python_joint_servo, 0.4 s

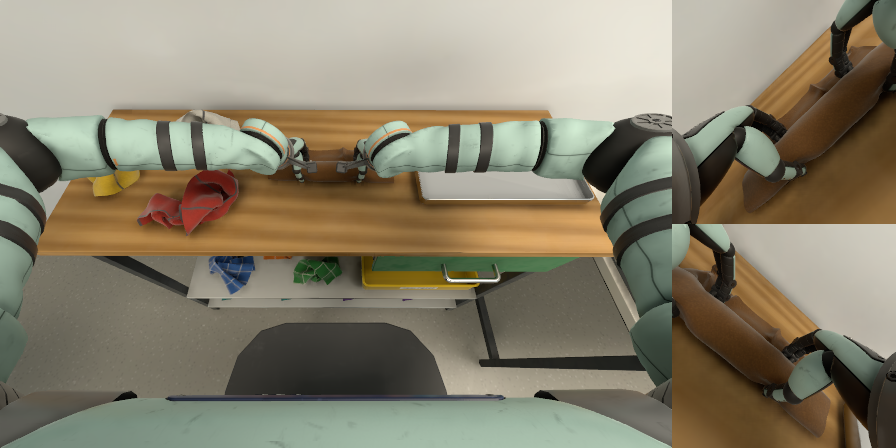R joints 78 43 -84 103 57 -75 115, 531 -55 865, 2 14 -99, 100 1 2, 38, tips 13 15 105, 18 66 105, 4 66 105. L joints 78 48 -86 104 55 -66 107, 535 77 865, 2 -14 -99, -100 9 -3, 39, tips 13 -11 105, 17 -63 105, 3 -63 106. Torso joints 248. Base. Head 0 55. Camera 126 0 1355, 47 0 -88, 0 -100 0
right.servo_j([1.353, 0.753, -1.462, 1.794, 0.998, -1.305, 2.005])
right.gripper.move(0.038)
right.move_thumb(0.013, 0.015, 0.105)
right.move_index(0.018, 0.066, 0.105)
right.move_middle(0.004, 0.066, 0.105)
left.servo_j([1.359, 0.838, -1.492, 1.812, 0.968, -1.157, 1.873])
left.gripper.move(0.039)
left.move_thumb(0.013, -0.011, 0.105)
left.move_index(0.017, -0.063, 0.105)
left.move_middle(0.003, -0.063, 0.106)
torso.move(0.248)
base.move(0.000, 0.000, 0.000)
head.move(-0.002, 0.960)

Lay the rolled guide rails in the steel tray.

right.servo_j([1.357, 0.757, -1.459, 1.803, 1.003, -1.313, 2.009])
right.gripper.move(0.024)
right.move_thumb(0.016, 0.052, 0.091)
right.move_index(0.017, 0.040, 0.098)
right.move_middle(0.004, 0.051, 0.101)
left.servo_j([1.366, 0.843, -1.489, 1.823, 0.978, -1.167, 1.877])
left.gripper.move(0.024)
left.move_thumb(0.016, -0.050, 0.091)
left.move_index(0.017, -0.038, 0.097)
left.move_middle(0.004, -0.046, 0.101)
head.move(-0.004, 0.960)
